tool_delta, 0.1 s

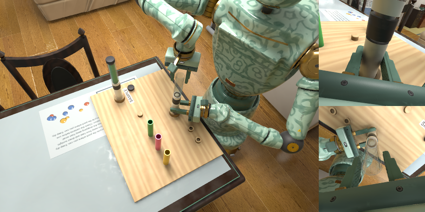R 88 592 505, 0 100 0, -97 0 24, 42. L 82 784 505, -96 13 23, 24 1 97, 33. Base. Camera 1568, 2 84 54, 100 -2 0

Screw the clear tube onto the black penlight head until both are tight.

R500500499500500449500 L499500500500500500492 B500500500
